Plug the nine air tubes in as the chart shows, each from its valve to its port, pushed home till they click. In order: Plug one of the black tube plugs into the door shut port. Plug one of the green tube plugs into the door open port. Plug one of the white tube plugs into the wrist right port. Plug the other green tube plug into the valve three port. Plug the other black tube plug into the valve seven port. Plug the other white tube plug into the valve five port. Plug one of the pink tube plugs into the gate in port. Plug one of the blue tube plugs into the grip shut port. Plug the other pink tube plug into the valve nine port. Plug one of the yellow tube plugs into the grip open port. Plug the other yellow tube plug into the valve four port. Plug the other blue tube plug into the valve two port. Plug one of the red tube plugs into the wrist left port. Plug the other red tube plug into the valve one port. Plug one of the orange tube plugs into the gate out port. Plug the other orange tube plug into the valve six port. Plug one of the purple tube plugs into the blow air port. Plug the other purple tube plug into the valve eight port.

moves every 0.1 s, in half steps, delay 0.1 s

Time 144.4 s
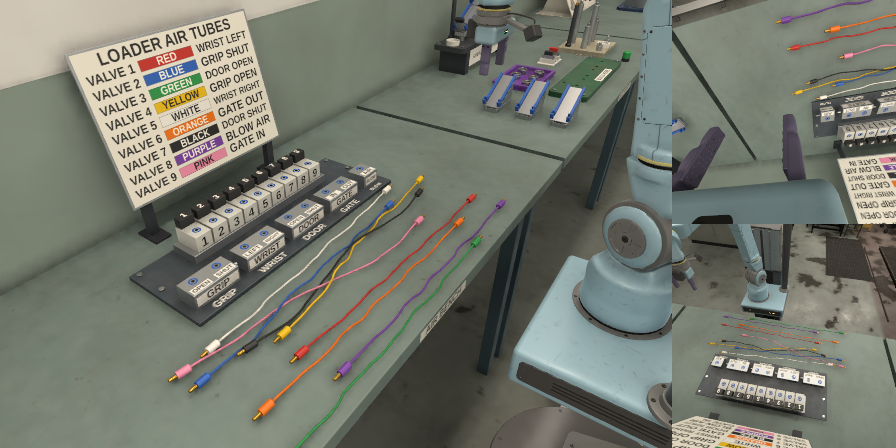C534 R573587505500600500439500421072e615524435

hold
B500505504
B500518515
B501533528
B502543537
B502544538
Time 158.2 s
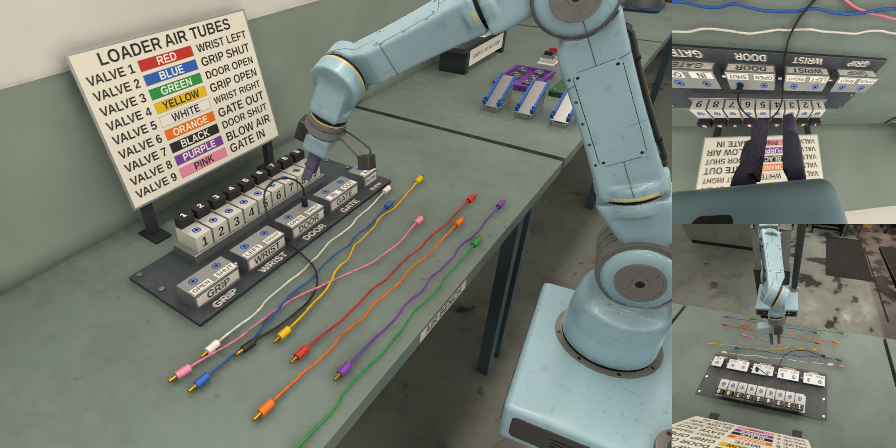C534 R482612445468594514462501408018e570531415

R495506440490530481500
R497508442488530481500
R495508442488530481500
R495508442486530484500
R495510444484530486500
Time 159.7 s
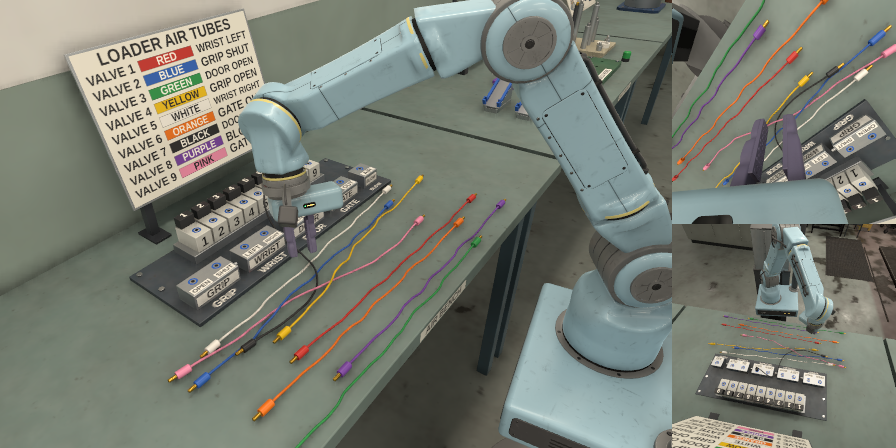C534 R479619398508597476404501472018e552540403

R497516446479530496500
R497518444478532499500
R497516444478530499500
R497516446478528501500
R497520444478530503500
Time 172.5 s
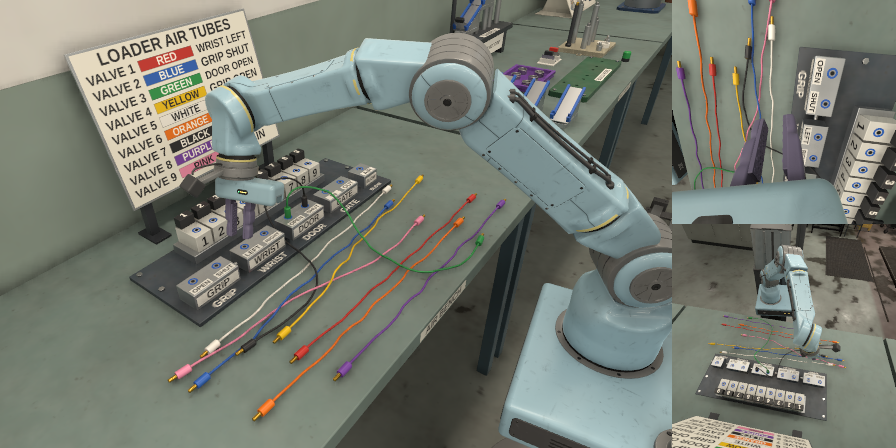C534 R451623416487593466407501538018e534556408

R485532458470516516500
R483538458470516516500
R485540458472516516500
R485544460472516517500
R485548461472516519500
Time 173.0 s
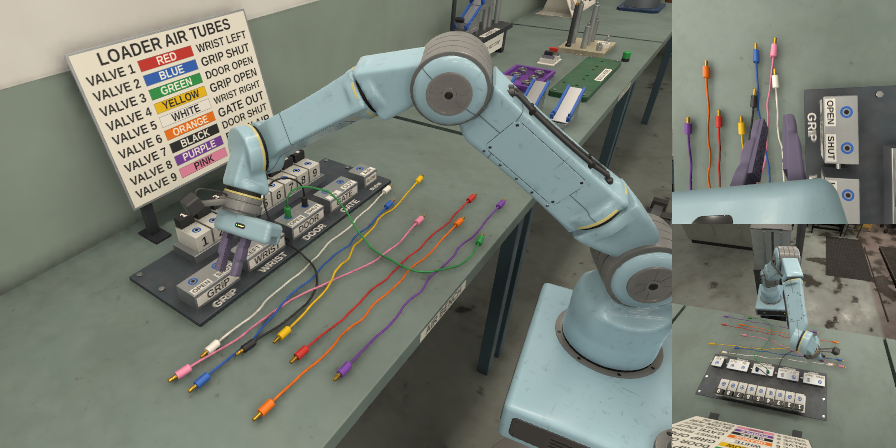C534 R447632404468578446414501552018e535556412

R488550467476514517500
R493548473480510515500
R496538480487506510500
R497528488495504505500
R499518492498502502500
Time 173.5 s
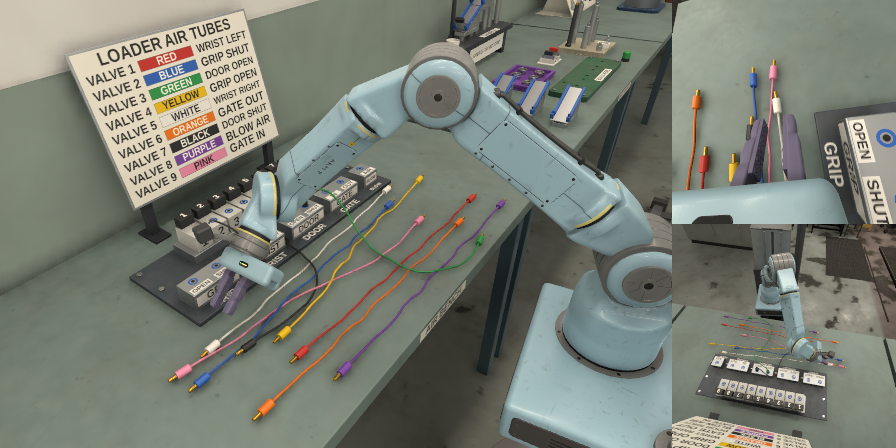C534 R445644397453562437420501560018e532561418

R500510496
hold
hold
hold
R497504492
R490512483500498500500
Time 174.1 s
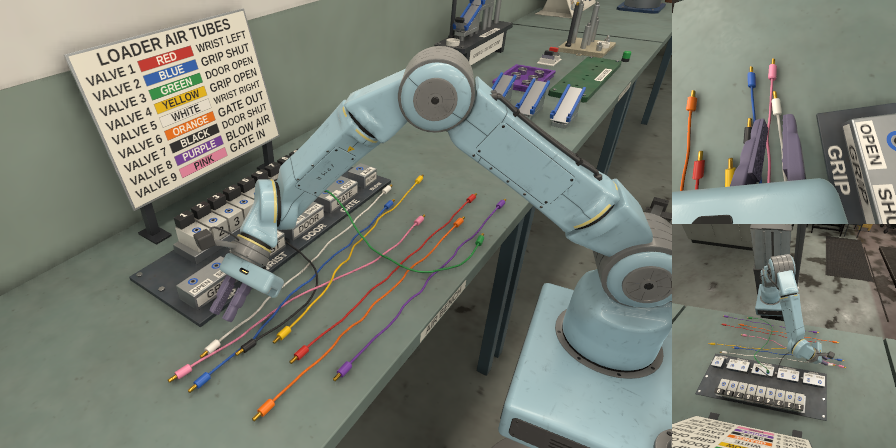C534 R444646396452561437420500560018e531562418

R484522472
R482530470500498500500
R487528477500498500500
R493524489
R498516496
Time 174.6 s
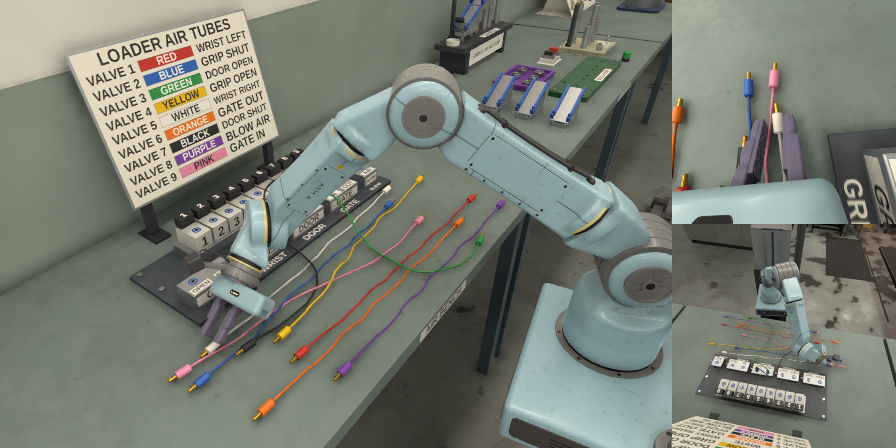C534 R441652389454561436419501559018e527567416

R498512500
R497506504
R493502507
R491500509
R491500507
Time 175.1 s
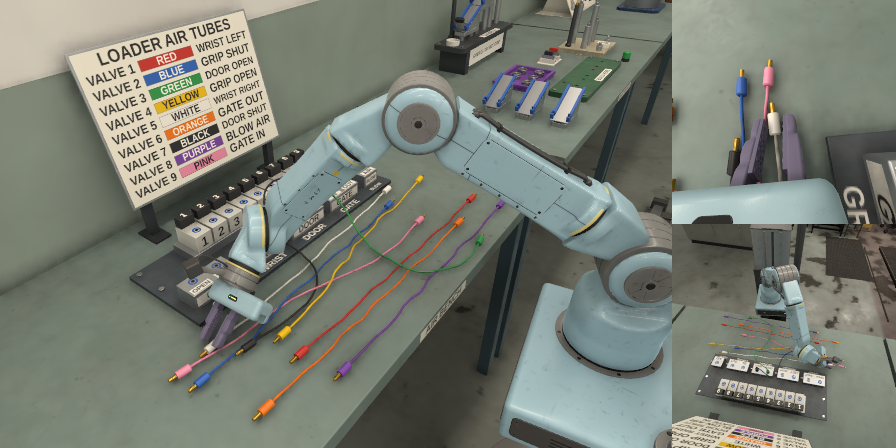C534 R440654390454561436419500559019e525569416

R495500505
R498502500
R500508500
R502510498
R502508500
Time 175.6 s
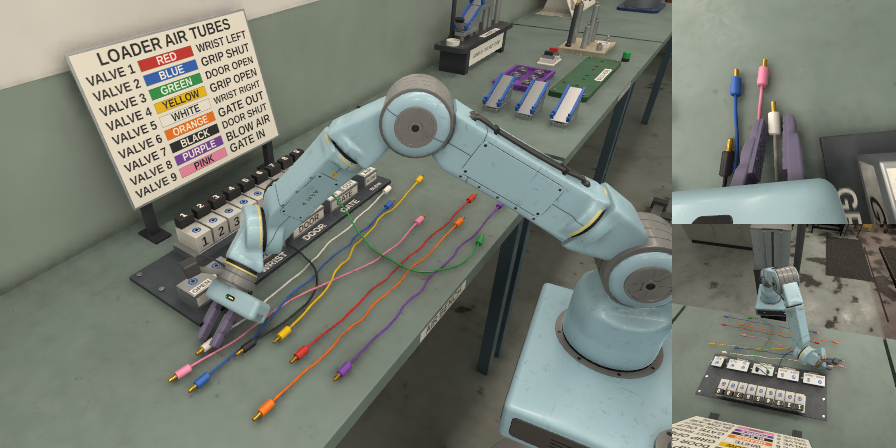C534 R439656391454561436419500559018e525571417

hold
hold
R500502500502500500481
hold
hold
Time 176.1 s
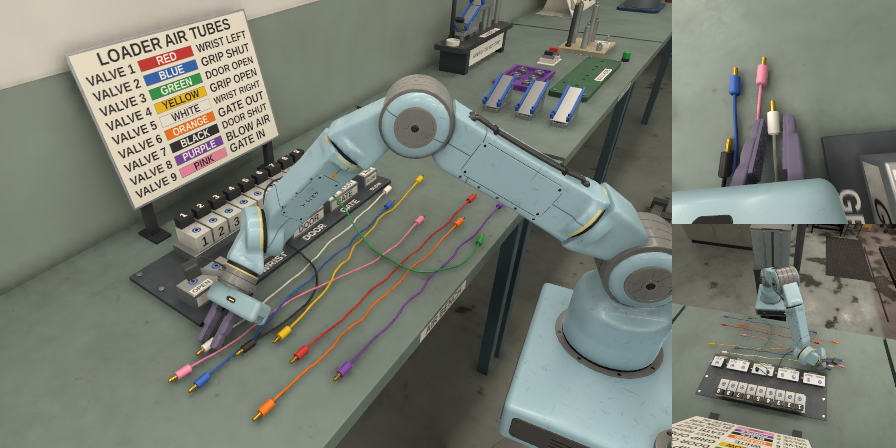C534 R439656391454561436419500559017e525571417

R498502502500500500500
hold
hold
R500488500
R502472502502498498500
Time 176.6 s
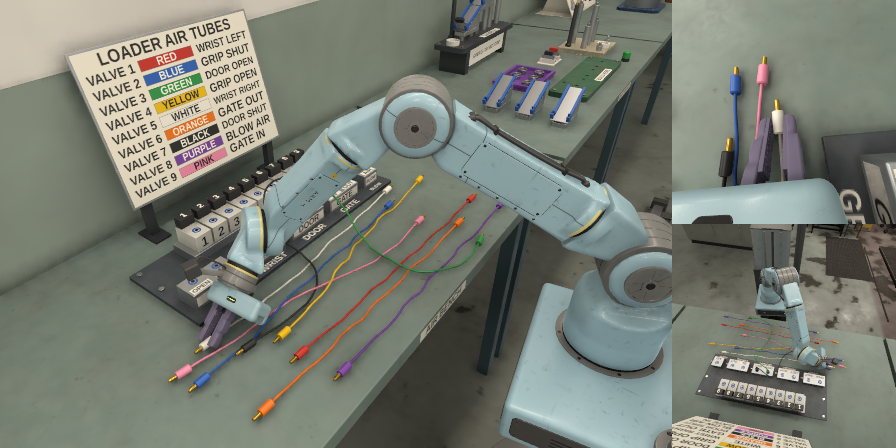C534 R439656391454561436419501559011e525571417

R504454503507494493500
R507446507515492490500
R510438513522488485500
R510432519526486483500
R513434523528484483500
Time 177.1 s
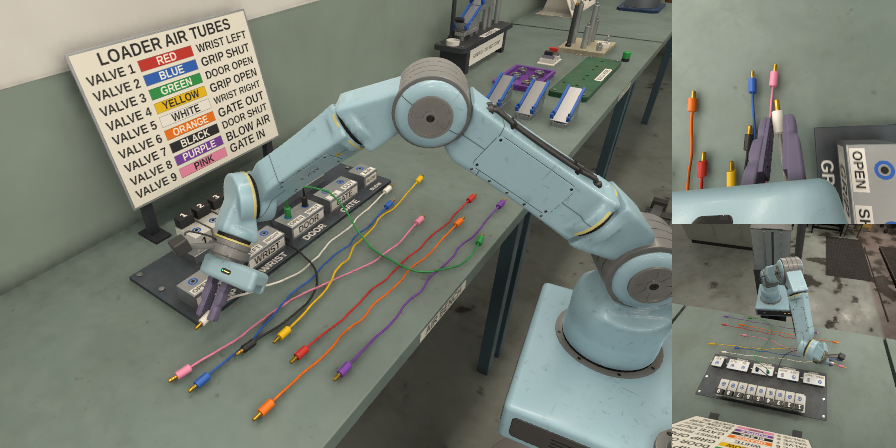C534 R441642393465573442415501552011e528564411

R515436524528484484500
R517442526528486484500
R517448528528486484500
R520452532529484486500
R522456536529484488500
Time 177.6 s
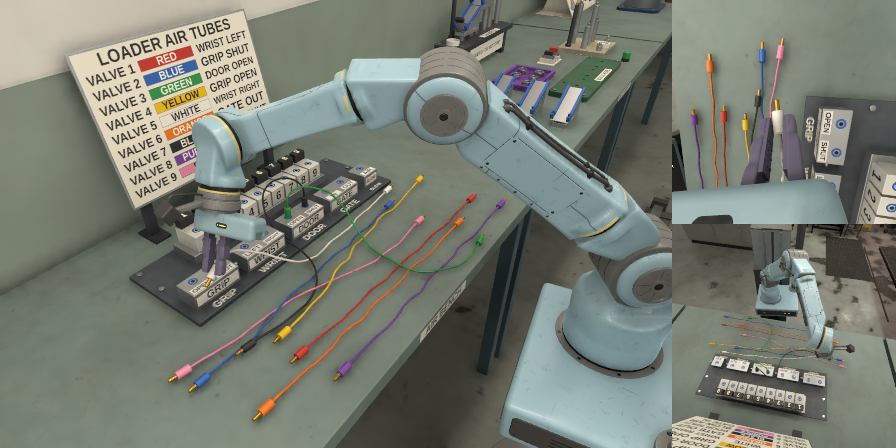C534 R445625401483590460408501540011e531559404

R525462539531484488500
R525468541531484488500
R525474543531484488500
R530480547531484490500
R530486549531484492500
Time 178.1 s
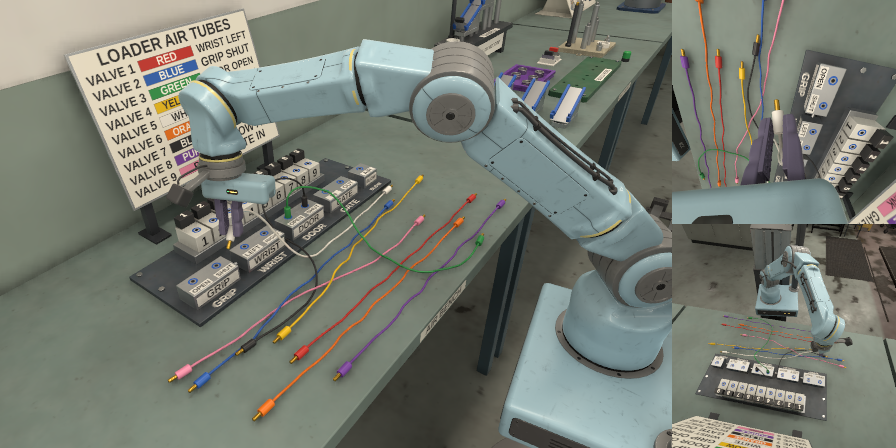C534 R452616412497599486403501526011e533557401

R530488551531486492500
R530492549531486492500
R532498550532484494500
R531500555532484496500
R527504555532484496500
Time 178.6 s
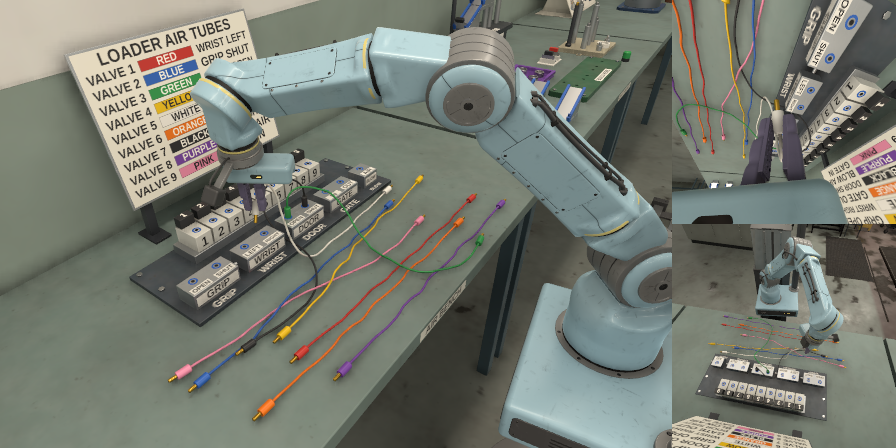C534 R460613426502599516401500511011e537552397

R521510558532486496500
R515516561534486498500
R501526560532484498500
R489536558532484498500
R476550551532486500500
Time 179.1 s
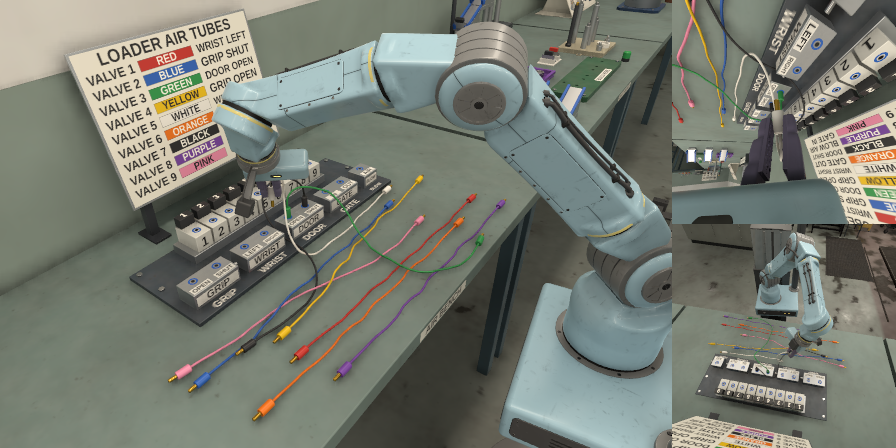C534 R464617441500591542400501498011e539550394

R471558542531486502500
R472564532520490502500
R476564521508496501500
R486552514
R493536505
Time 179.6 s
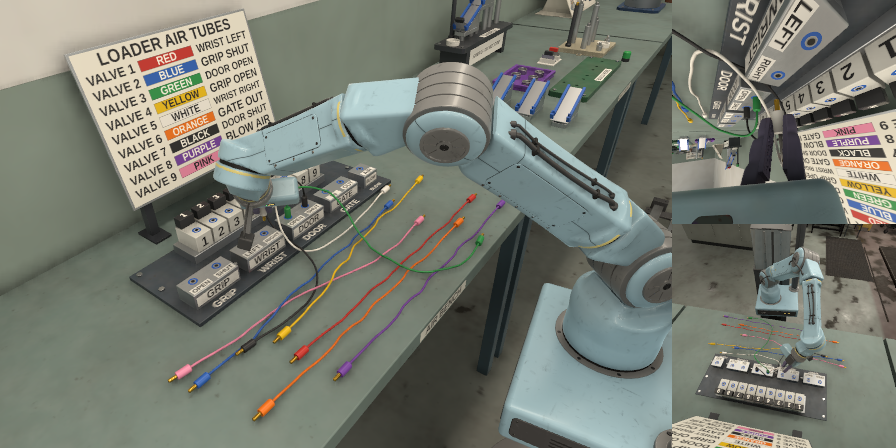C534 R457634452495580560401502489011e530560391

R498520500
R498510500
hold
hold
hold
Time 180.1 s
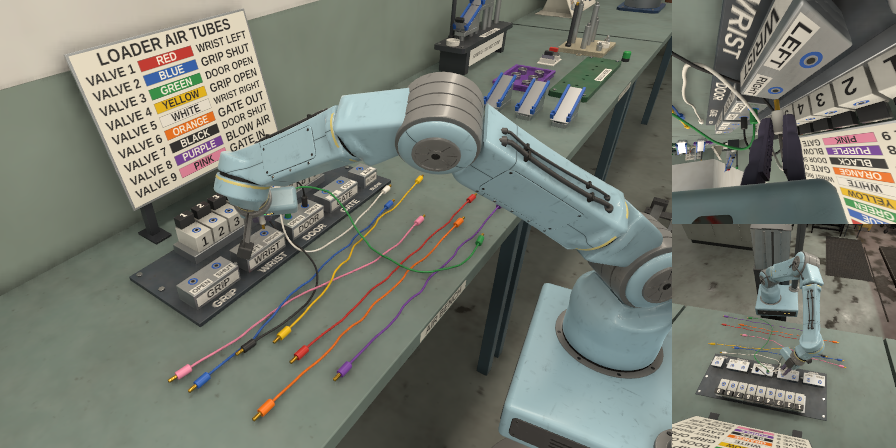C534 R456638452494580560401501489011e527563392

hold
hold
hold
R500506500
R500512500502498502500
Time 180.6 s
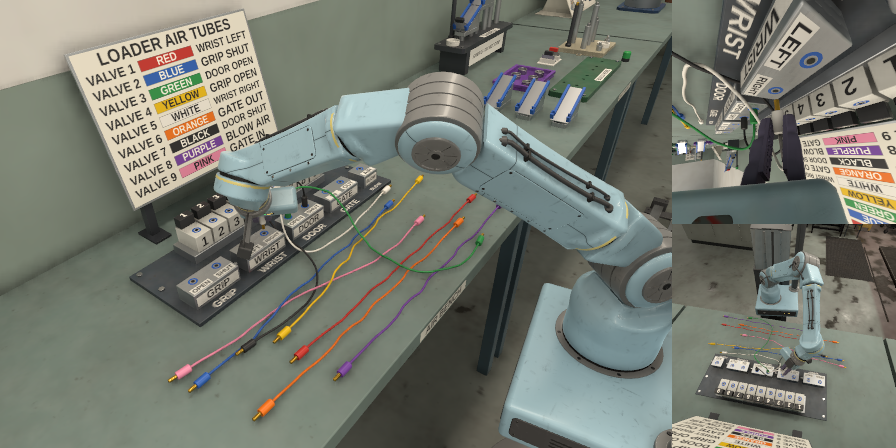C534 R456638452494580560401501489011e528563392

R500514500
R500514500
R500520500
R500526500
R500530500
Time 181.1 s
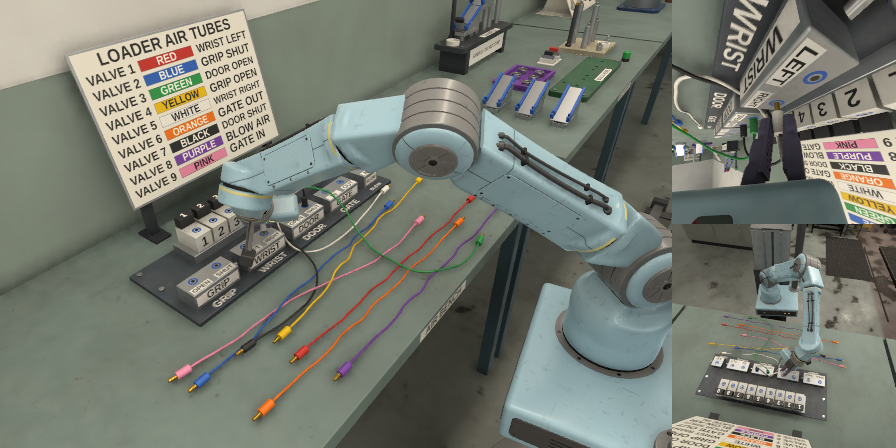C534 R456642452493579561401501488011e526565391

R500530500
R500528500
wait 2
R500514502498500500500
R500508502500500500510
R500506502500500500507
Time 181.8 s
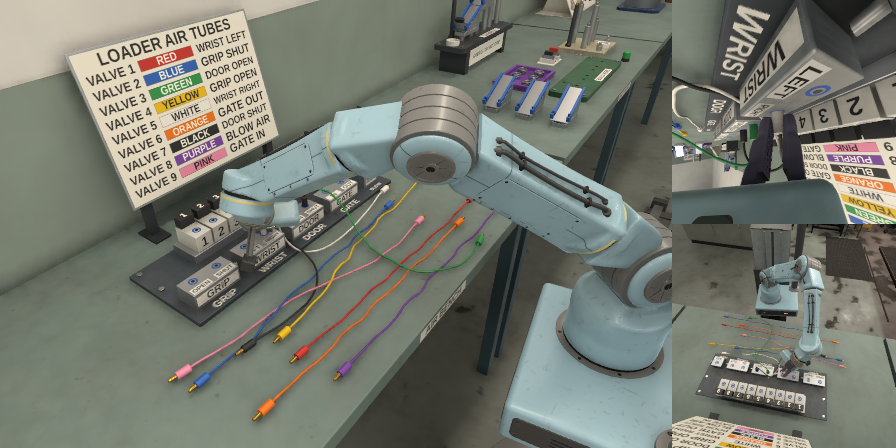C534 R456644452493578562401500488011e525566390

hold
hold
R500498500
R498490496
R497478490
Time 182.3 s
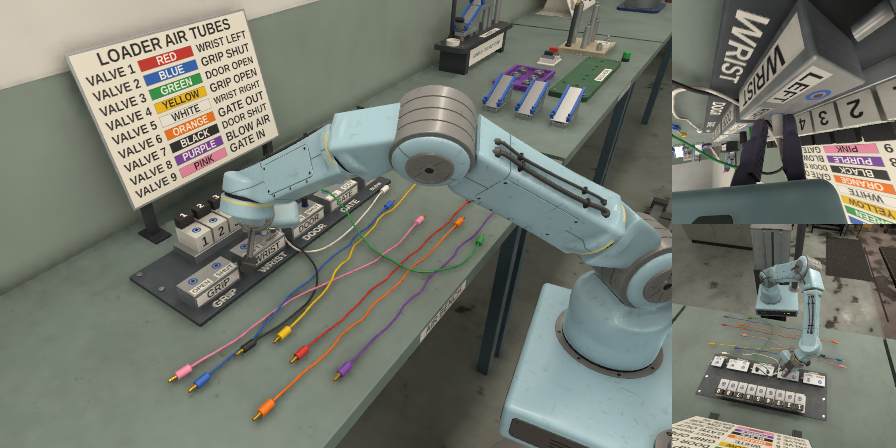C534 R456645452493578562401500488018e525567390

R498460480
R501442476
R504418479
R505404487498498500500
R515412494492490499500
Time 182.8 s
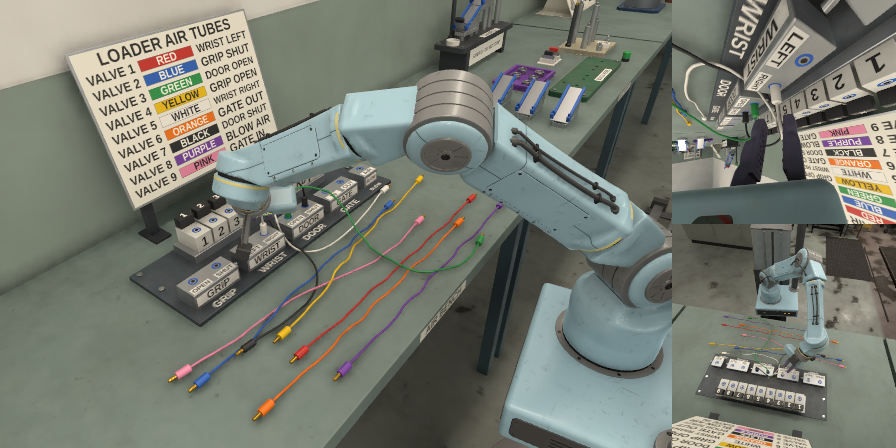C534 R456631448493578562401500488018e530560388

R528430499486480498500
R540452499483472496500
R550468496481468494500
R554482496479468492500
R556488497479468492500
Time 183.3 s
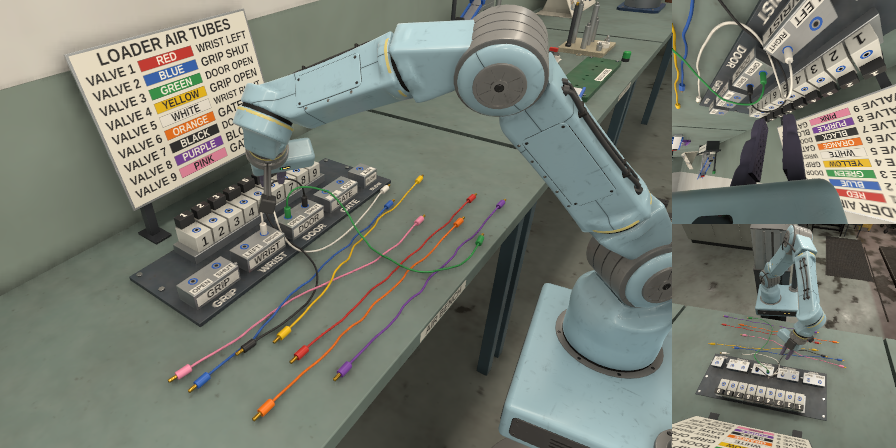C534 R464614446484586549405500468018e546544395

R554496497481470492500
R554500496483470490500
R552502496482470488500
R552502496482468488500
R550504498484468486500
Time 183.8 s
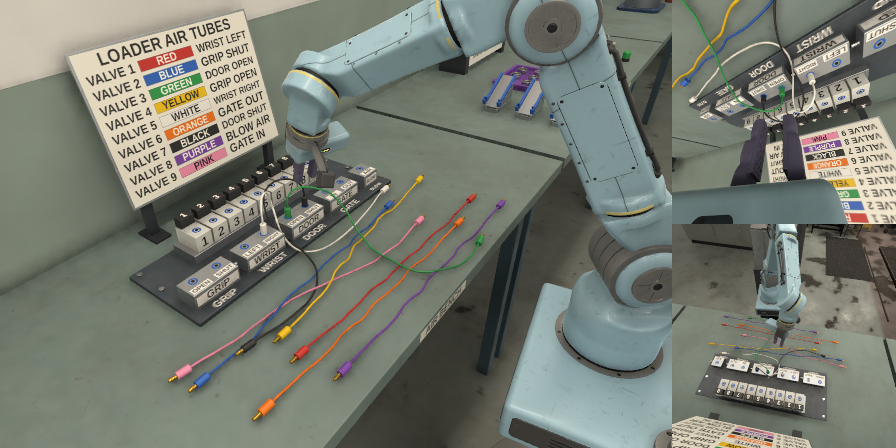C534 R480612446480594527419500442018e561534404

R552506498484468484500
R548506496484470486500
R548508496486470486500
R548508498488470483500
R548508498488468481500
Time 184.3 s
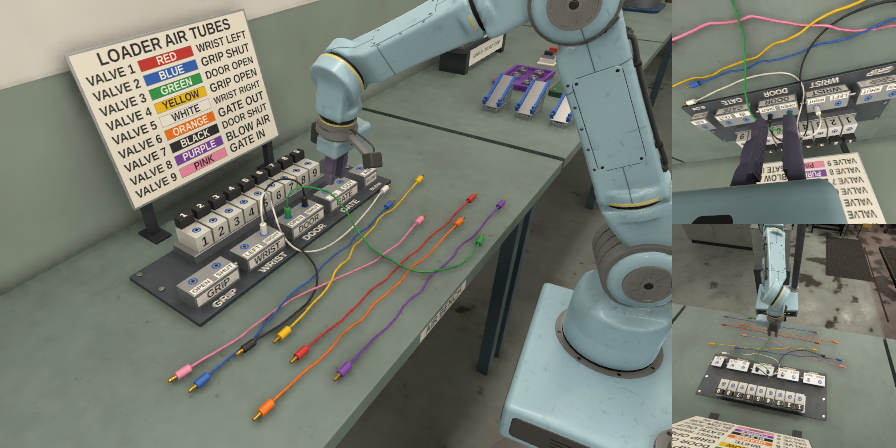C534 R493614445488599509440500420018e569531410

R546510498490468481500
R546512498490470481500
R546512496492470481500
R546510496494468481500
R546512498493468479500
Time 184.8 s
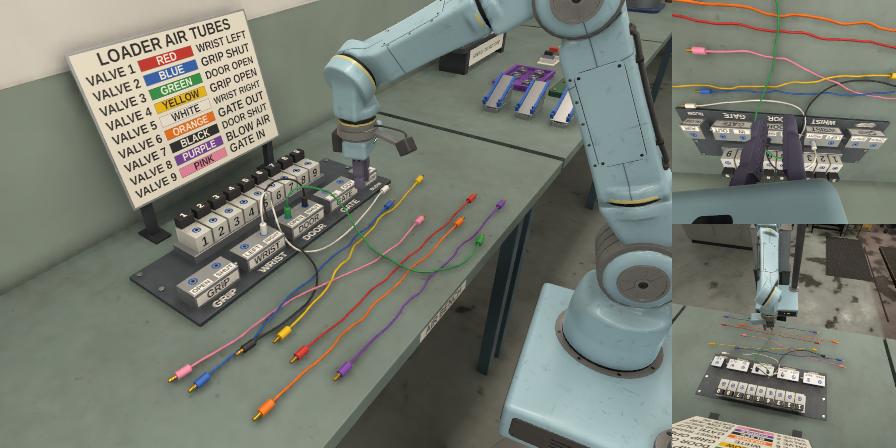C534 R507617445505600498466500406018e571531413

R546514498495470478500
R544514499498470480500
R546512498498468480500
R546514498499470478500
R548516498501470478500
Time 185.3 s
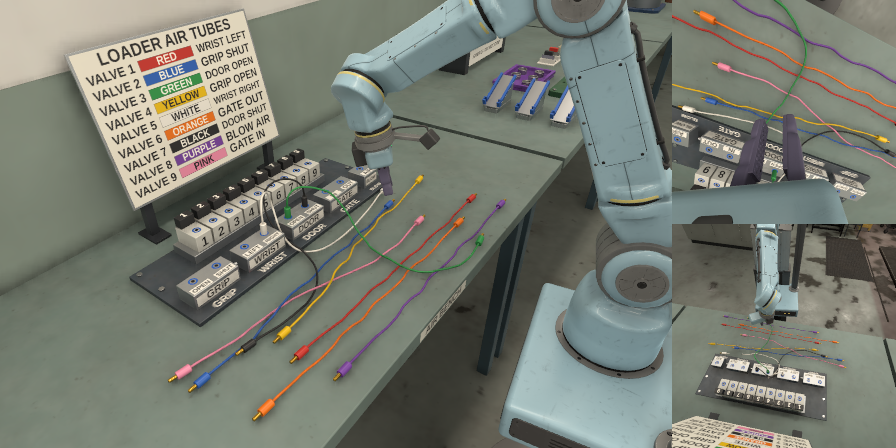C534 R519620444525597499496500400018e572531414

R546516498502470480500
R546516498504468479500
R546518496506468479500
R544518497506470479500
R546520498506470479500
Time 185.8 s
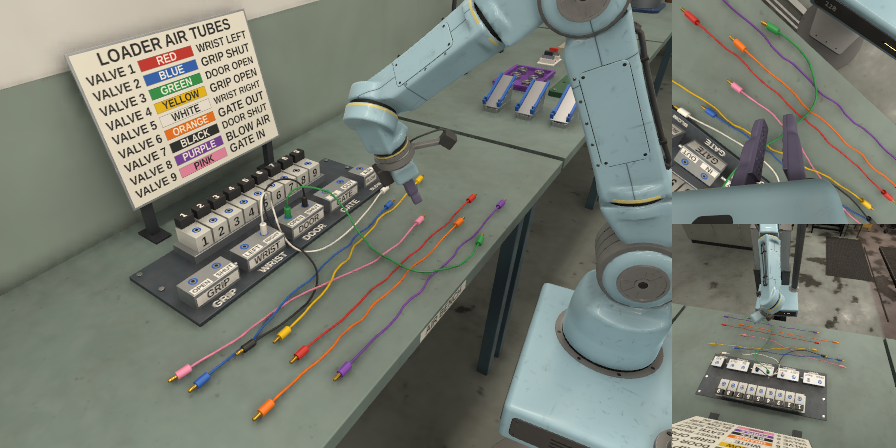C534 R533625444542590512526500403018e572530412

R548520498508468481500
R548522496510468481500
R546524496510470481500
R546528498512470482500
R548530498512468484500
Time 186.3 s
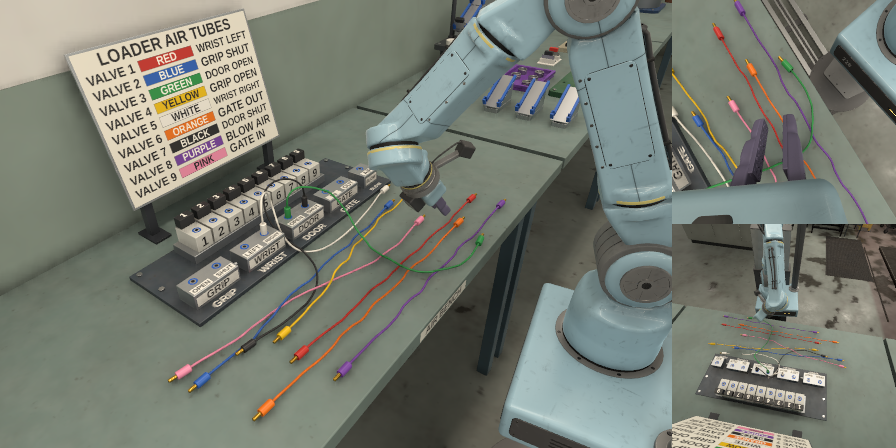C534 R544630443552580530551500414018e572530409

R548532496512470484500
R546536498514470484500
R538536499515472488500
R530534500511478491500
R521530504507486493500
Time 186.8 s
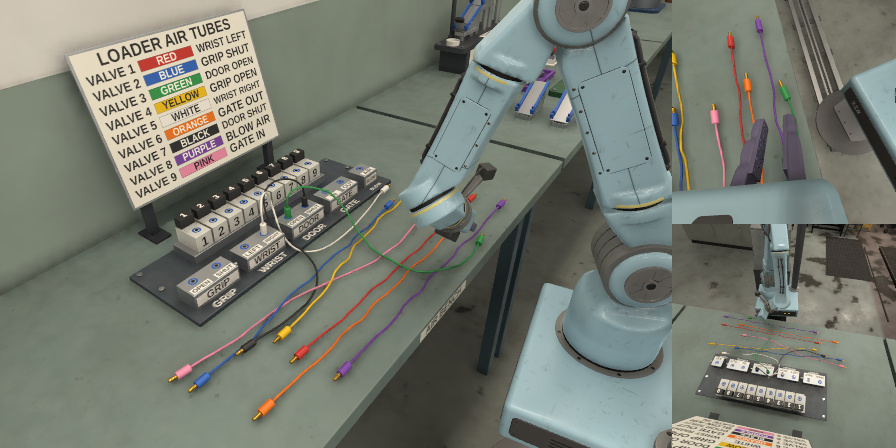C534 R558640443549566557575500434018e566532406

R513524505503492496500
R506516503
R502508504
hold
hold
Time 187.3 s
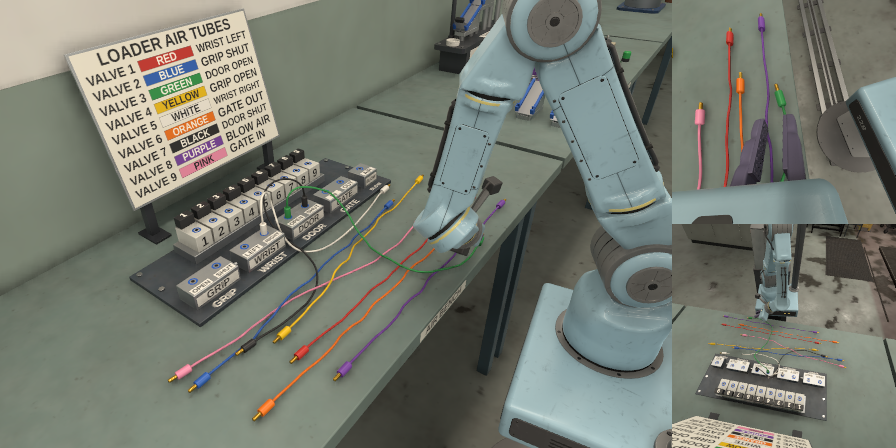C534 R562646444548562562580500440018e560535407

hold
R503502506502498500500
R505504505
hold
hold
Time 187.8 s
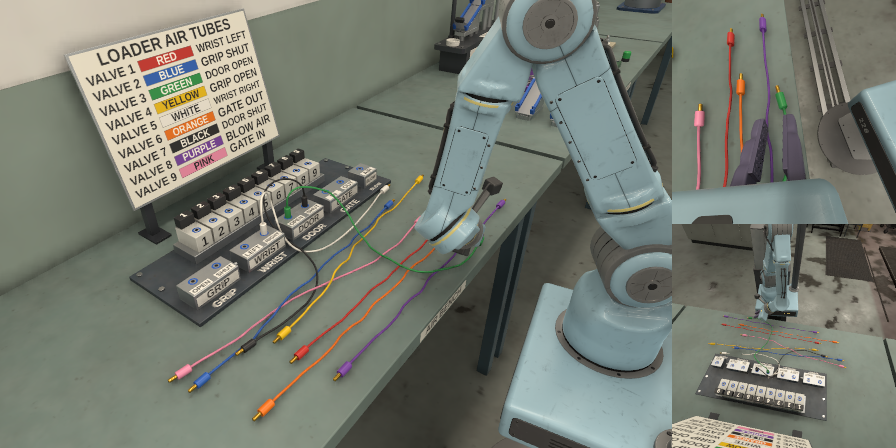C534 R562646445547562563580500440018e559536407

hold
R507502509498508502506
R518506516498516502500
R527514525500526500500
R531522526500532500500
R525528523498524500500
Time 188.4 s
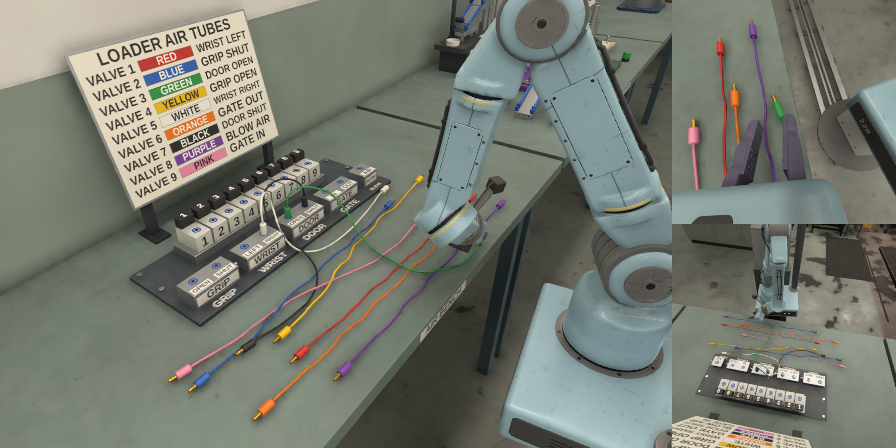C534 R565647447552562559575500434024e558537411

R514526514500514500500
R505520505
R502514500
R503506496
R505502493
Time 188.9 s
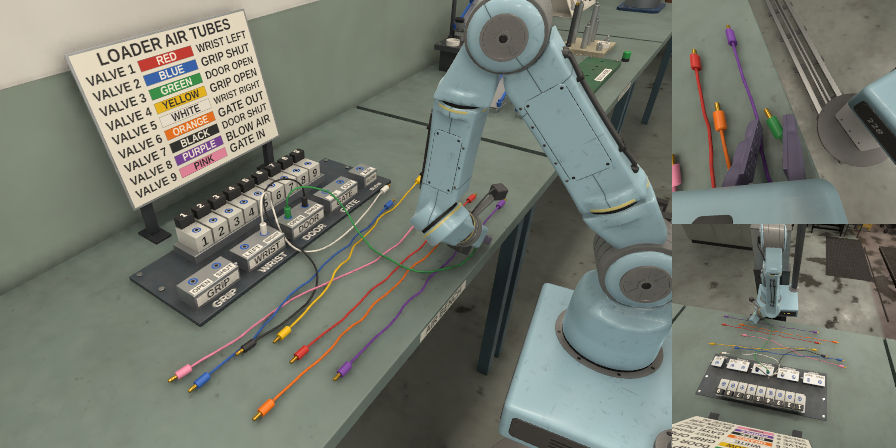C534 R570654451561562549563500422024e552542417

R505500493
R503500494
hold
R502502500
R500506502
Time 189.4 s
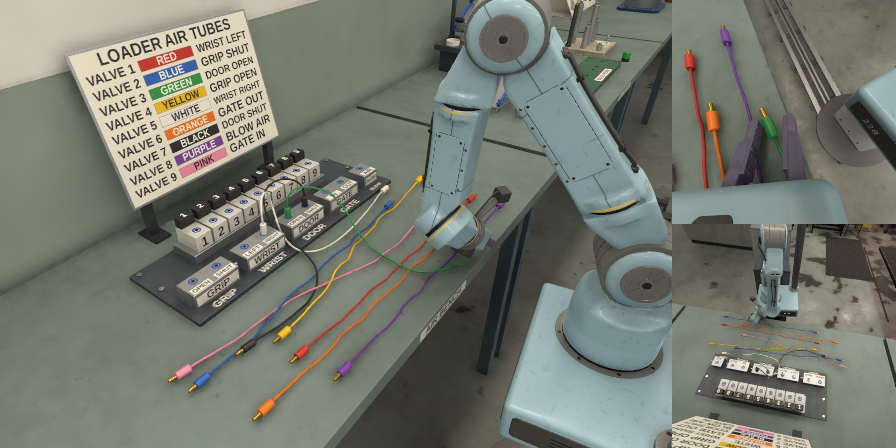C534 R571654450560562550563500422024e552542416

R498510502
R498508500
hold
R500502500
R500502500500500500475
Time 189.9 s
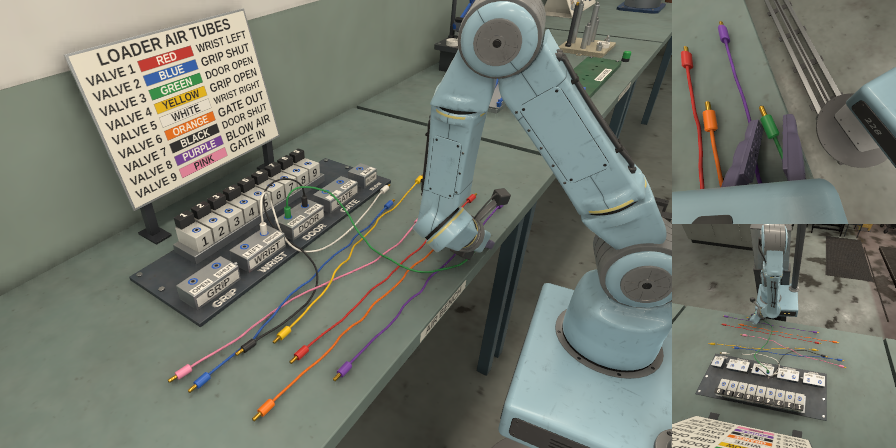C534 R571656450561562550563500422024e551543417

hold
hold
hold
hold
hold
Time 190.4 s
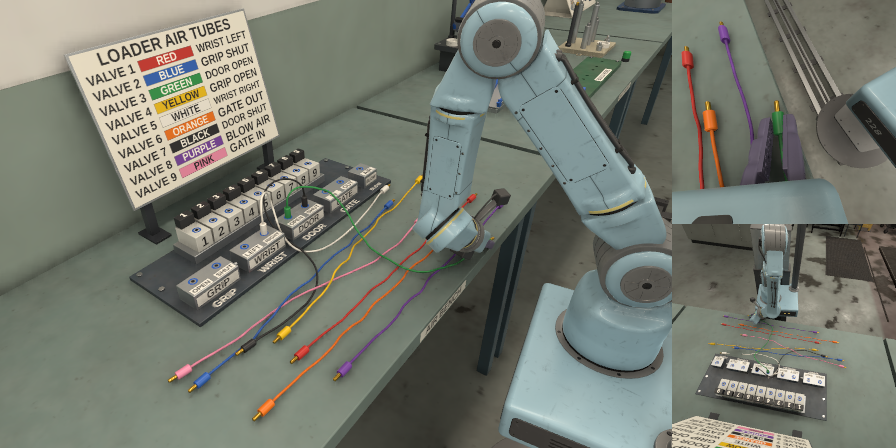C534 R571656450561562550563500422012e550543417

hold
hold
R498488500
R496472500498502502500
R490452501495506507500
R478440503491510511500
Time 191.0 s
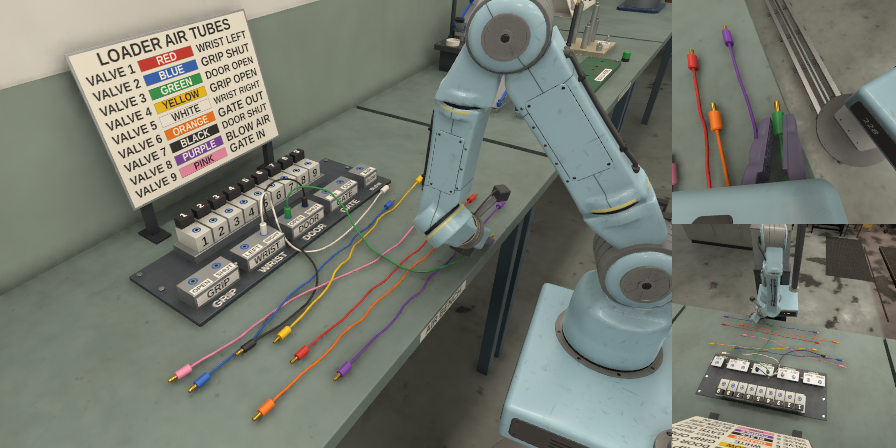C534 R570654450561562549563500422011e554541416

R468428502488514516500
R456418503486518520500
R448418506487520522500
R440424507487520524500
R434432508487522524500
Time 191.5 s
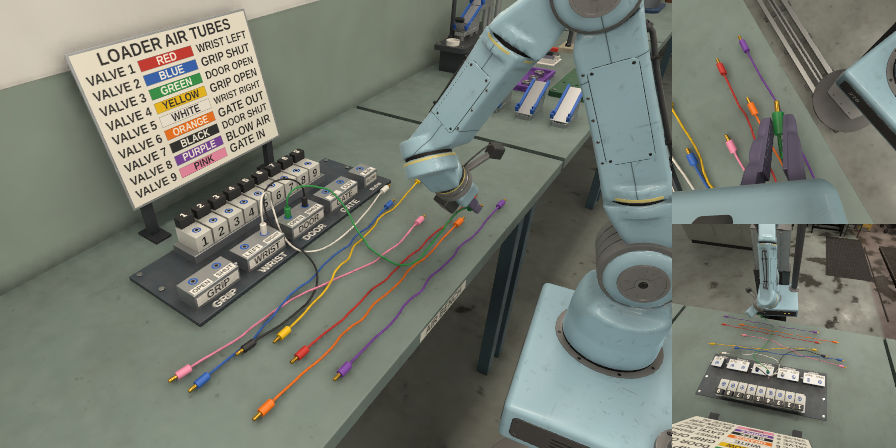C534 R560632451555577533551501414011e577528411

R432438506487522526500
R427446509489522526500
R423452509491522527500
R419462510491520527500
R418470508491520527500
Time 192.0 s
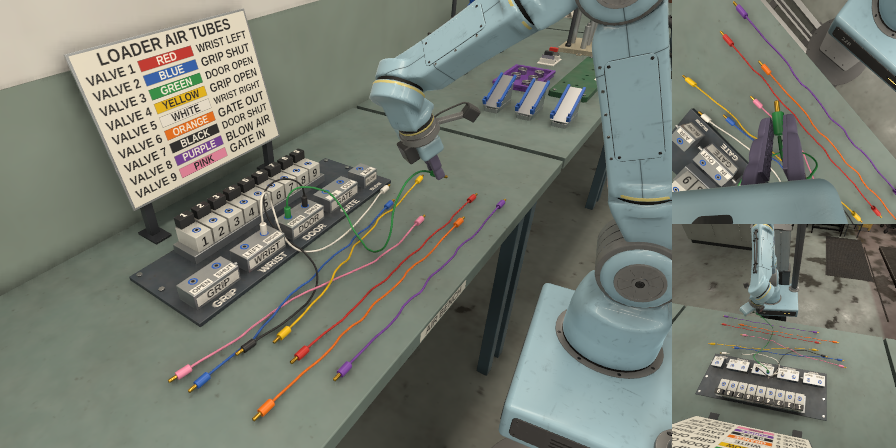C534 R540616453539591514532501405011e582527411

R419476510493522527500
R419482510495522527500
R417486510495520529500
R415488510498522531500
R417492510500522530500
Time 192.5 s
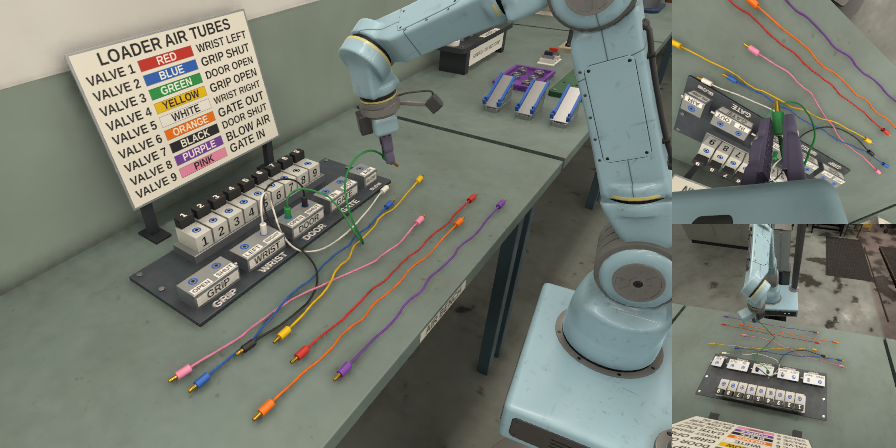C534 R517609455516599502513500401011e576530416

R415494510499522528500
R413496511499522528500
R413498511502522530500
R414500508504520530500
R410502509506520530500
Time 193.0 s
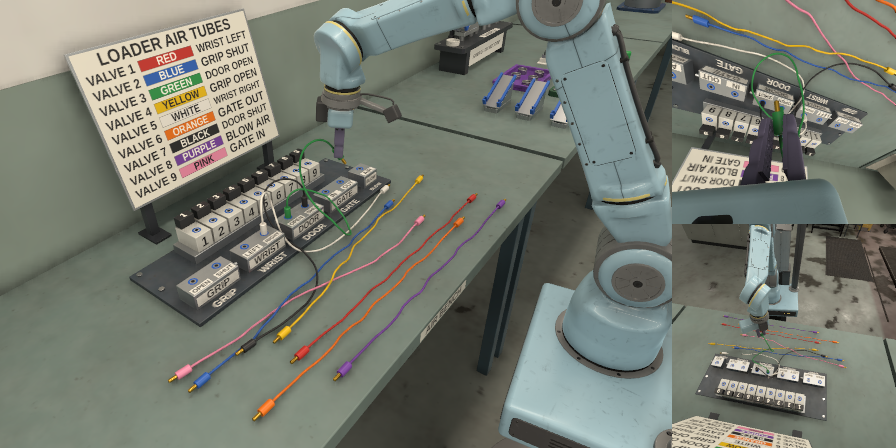C534 R494607458489599501492500400011e568533419

R407506511508522529500
R409508511507522527500
R407512511507522527500
R403518514510522529500
R403526514512522529500
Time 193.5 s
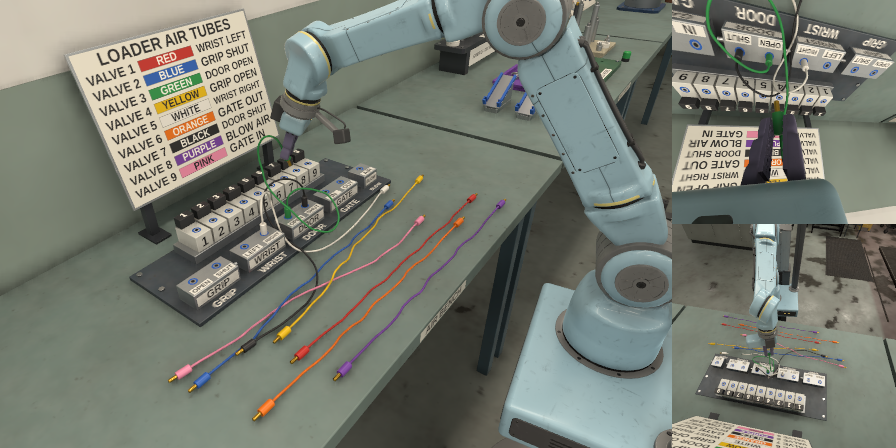C534 R468608461464593511472500404011e558539420

R405536512511522527500
R411550513511520525500
R423562511513518521500
R445568509508512513500
R464566504505504505500
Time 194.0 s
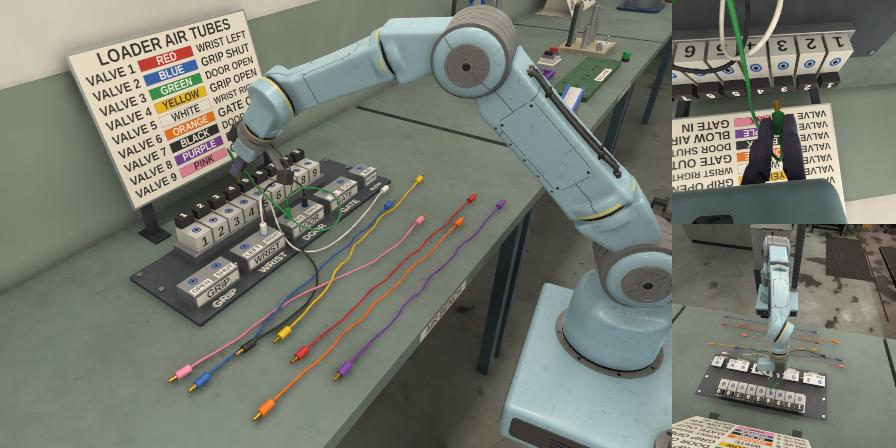C534 R443619464448581528454500411011e541551418

R482554504
R492538499
R498520500
R500510500
hold
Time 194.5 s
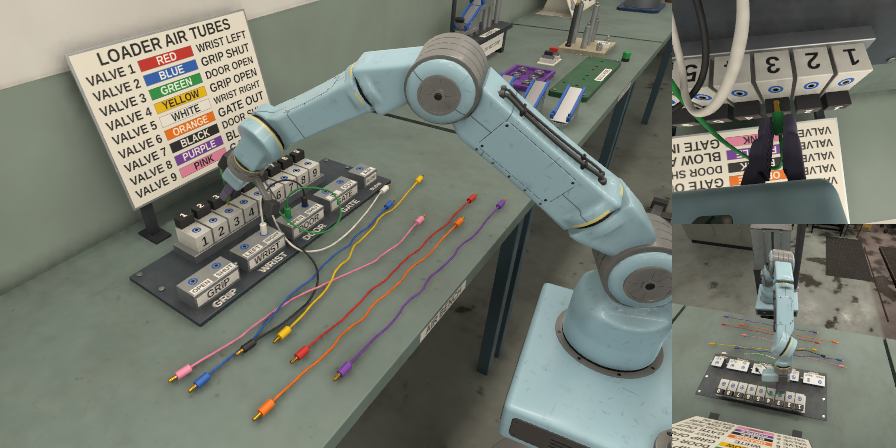C534 R438631464446579530452501412011e534559418

R500500500
hold
hold
R500504500498500502500
R498510500498500504500
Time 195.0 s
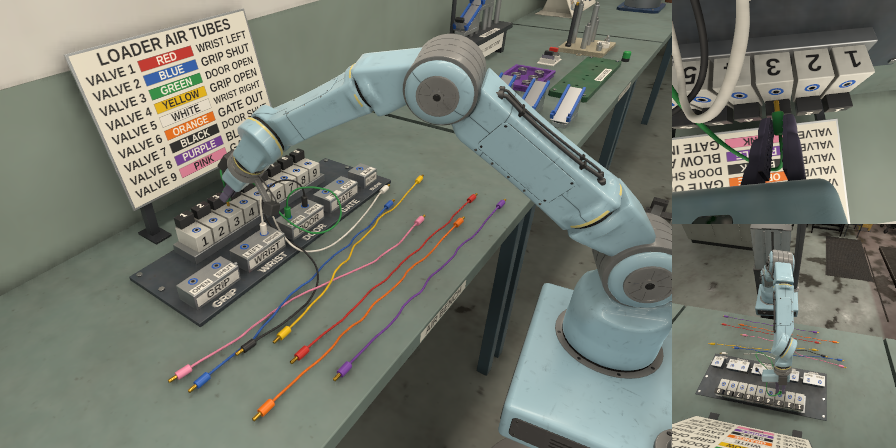C534 R438632465446579530452501412011e534559418

R498516500
R498518500
R500520500
R500524500
R500534500
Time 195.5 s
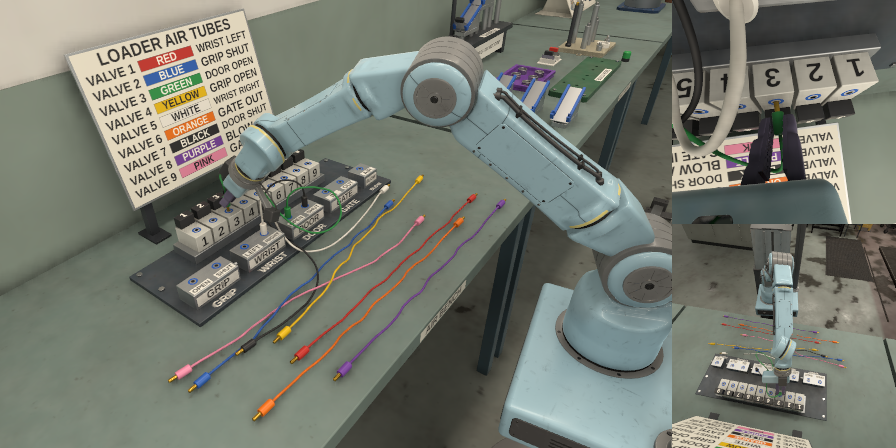C534 R438636465445578530452500412011e533560419

R498536500
R498534500
hold
hold
R500514500498500498500
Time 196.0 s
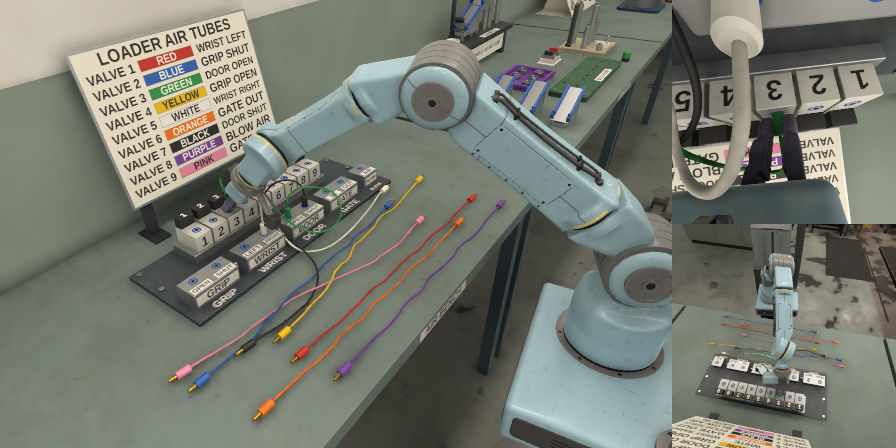C534 R438639465443577531452500412011e532561419

R500506500500500500510
R500504500500500500507
hold
hold
R500498500
R503490496
